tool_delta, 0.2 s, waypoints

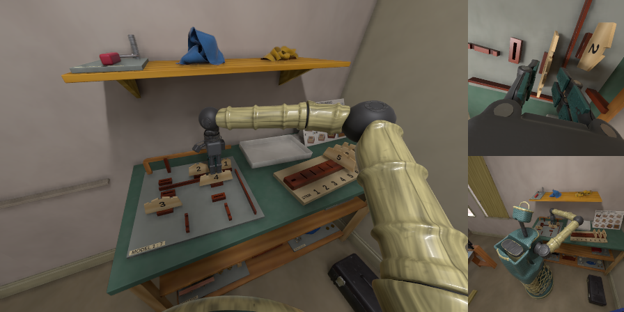R -87 457 551, 0 100 0, -30 0 95, 36. Base. Head 1 36. Camera 1484, 0 58 81, 100 0 0

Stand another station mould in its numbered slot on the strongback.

R501500504500500501500 B500500500 E500500
